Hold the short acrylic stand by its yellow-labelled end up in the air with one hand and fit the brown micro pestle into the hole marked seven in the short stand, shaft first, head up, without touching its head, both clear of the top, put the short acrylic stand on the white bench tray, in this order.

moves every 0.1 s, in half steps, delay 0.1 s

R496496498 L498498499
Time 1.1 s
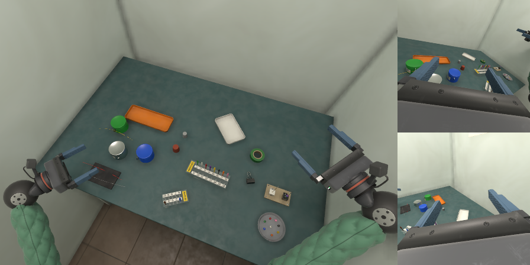C560 R576635324449507586582474551110e541725222 L408681331579507560561487422110e385751197

R496492498 L498494499
R499482497e499486502 L499484497e502486505
R499470497e499470502 L497470497e500470504
R497456497e499458502 L497458497e500458504
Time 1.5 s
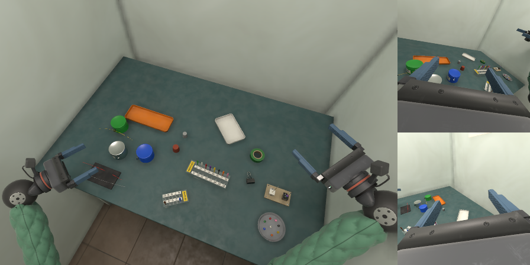C560 R576633324449507586582475551110e541724222 L408679331579507560561487422110e385750198

R497448497e502454505 L497450497e500456509
R496444498e504452506 L498446499e501456513
R498450499e502454505 L498450499e500456511
R498456499e499456502 L498456499e499456506
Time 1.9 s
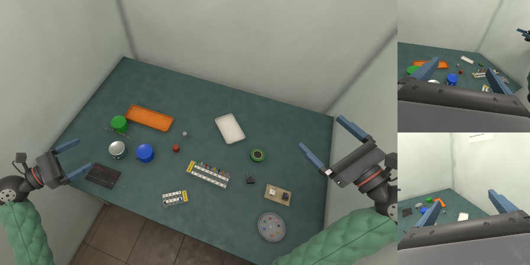C560 R576622324449507586582475551110e542714223 L408669331579507560561487422110e385741198

R496456498e497458501 L496458498e500456504
R497454497e499456502 L497456497e502456505
R497454497e499456502 L497456497e502456505
R497452497e498456504 L499454497e501456507
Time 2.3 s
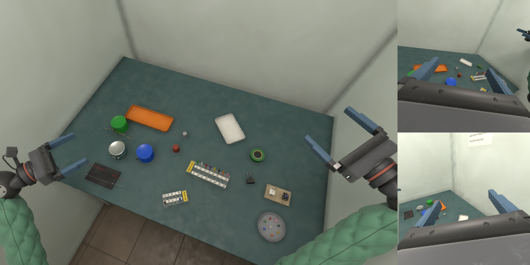C560 R576613324449507586582475551110e542705223 L408660331579507560561487422110e385732198

R496454498e498456504 L498454499e501456507
R498456499e499456502 L498456499e501456507
R498456499e499456502 L496456498e499456506
R497452497e499456502 L497454497e499456506
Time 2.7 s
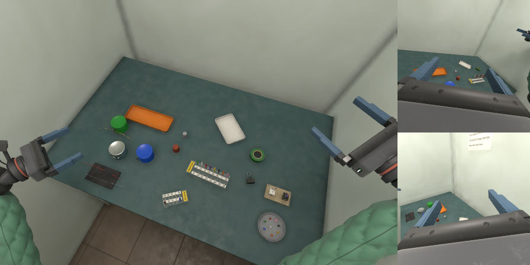C560 R576604325449507586582475551110e542696223 L408651331579507560561487422110e385723198

R497458497e497458501 L497460497e503456503
R497466497e495462498 L498468499e504458500
Re495478498 L498484499e502474501
hold
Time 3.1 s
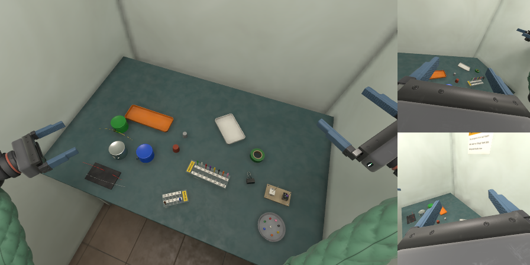C560 R576597324449507586582475551110e541688222 L408643331579507560561487422110e385714198

R498496499
hold
hold
R480506504498498499466 L497496497
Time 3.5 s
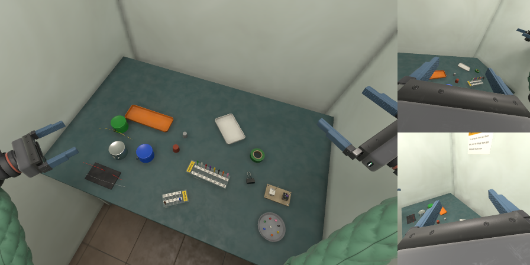C560 R576597325449507586582475551110e541687222 L408644331579507560561487422110e385713197

R462520511496494498500
R438538525495492498500
R424550532491490496500
R413562537489486495500
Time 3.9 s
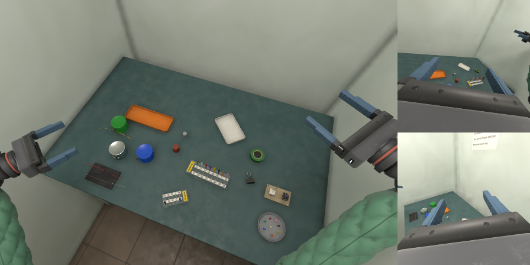C560 R567603329446510583580475555078e538689221 L408644331579507560561487422110e385713197

R411564537490486493500
R413564533492486494500
R409566531490486493500e461510498
R410566529490484493500
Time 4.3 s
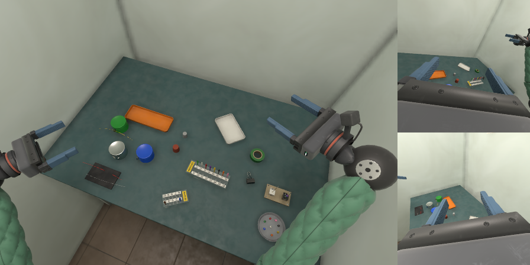C560 R549618337438519576573477565076e531692219 L408644331579507560561487422110e385713197

R413566527488484492500
R414572525488484492500
R413574522488484492500
R417572518488482492500
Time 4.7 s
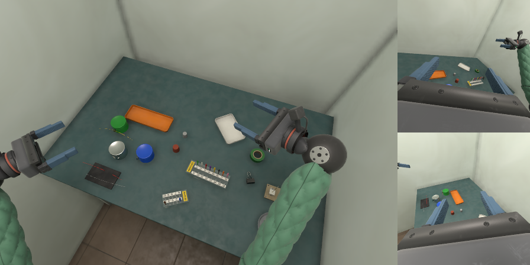C560 R530633343431528567563479574076e525695217 L408644331579507560561487422110e385713197

R416574515487480490500
R416578510488480488500
R418582507488480488500
R423582500486478487500
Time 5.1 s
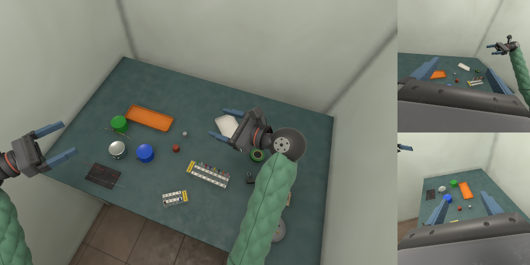C560 R513650347425539554551482584076e521696216 L408644331579507560561487422110e385713197

R424588494485474484500
R433588483486474483500
R439592475487472481500
R453590463486470478500
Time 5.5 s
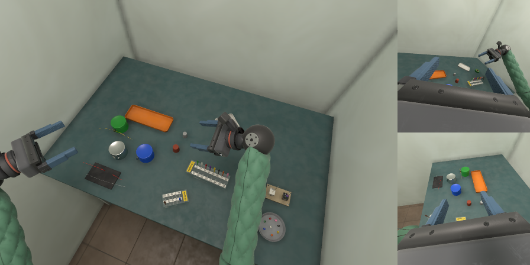C560 R497669345422553535533486594076e521697215 L408644331579507560561487422110e385713197

R469584457487470476500
R486576448488470477500
R499570440490470478500e576492486
R517562433491470476500e626478483
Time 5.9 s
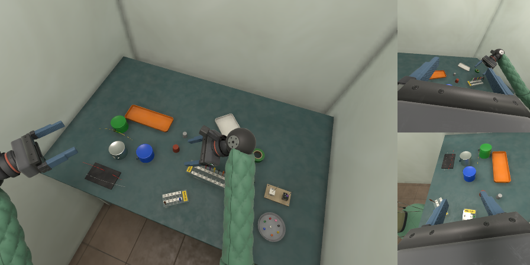C560 R491688336427567512509492599076e525697212 L408644331579507560561487422110e385713197

R536556426493470477500e645466480
R552550418494470475500e645458476
R557546418495472478500e622460474
R533546436496480485500e567478478
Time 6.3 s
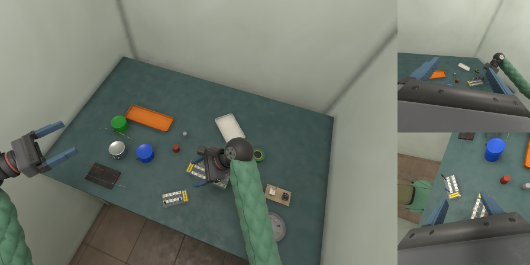C560 R498700320440580494487497599076e553692206 L408644331579507560561487422110e385713197

R502550457498488490500
R482548477500494496500
R478534490
R485516495 L496498498
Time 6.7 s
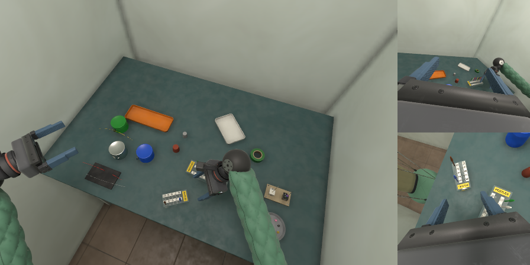C560 R499711313445583489479499598076e562691200 L408644331579507560561487422110e385713197

hold
hold
hold
L499496497
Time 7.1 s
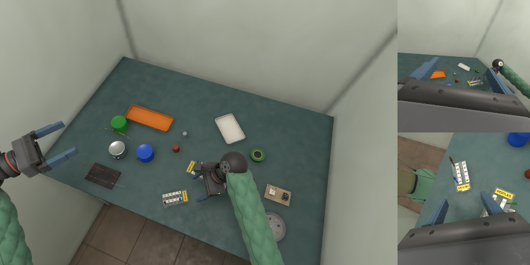C560 R498712312445583488479500598076e561692199 L408644331579507560561487422110e385713197

hold
R498494499
hold
hold
R497498497
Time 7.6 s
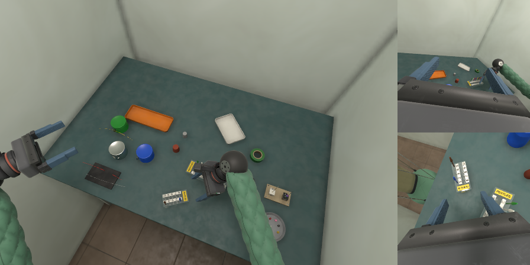C560 R498712312445583488479500598076e561692199 L408643331579507560561487422110e385713197

hold
hold
R493510497
R485526495
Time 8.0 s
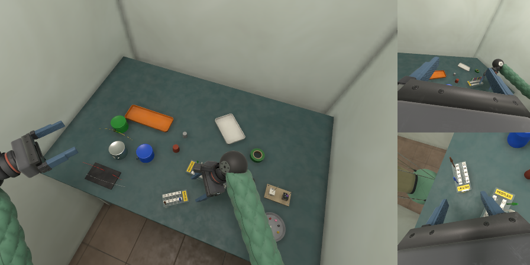C560 R497712312445583489479499598076e561692199 L408643331579507560561487422110e385713197

R477540492498498499500
R473546492
R471546491
R474542490
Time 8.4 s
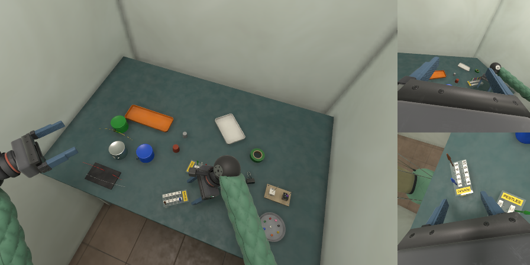C560 R493721311446583487478501597076e558694198 L408643331579507560561487422110e385713197

R477534492
R481528494
R483522494
R485520495500500500460
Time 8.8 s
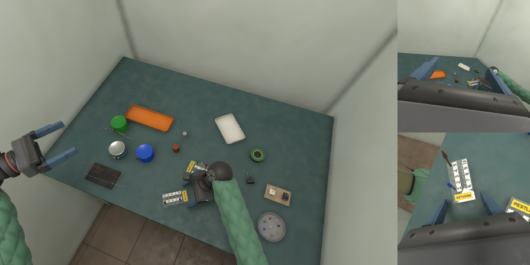C560 R488729310446583487478501598076e555696197 L408643331579507560561487422110e385713197

R489512495500500500460
R495504498500500500460
hold
hold
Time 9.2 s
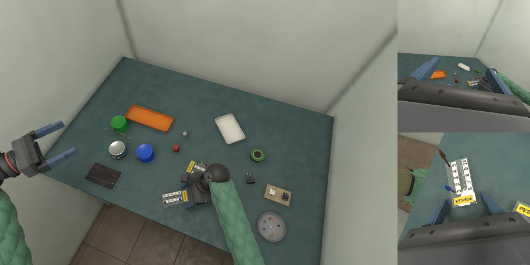C560 R486731310446583487478501598076e553697196 L408643331579507560561487422110e385713197

hold
R499498497
R499498497500500500460
R499498497500500500490
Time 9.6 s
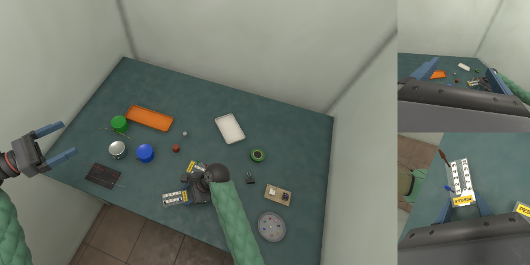C560 R486731310446583487478501598050e553697196 L408643331579507560561487422110e385713197

R499498497500500500490
R499498497500500500490
hold
R501496498 L501500498500500500460
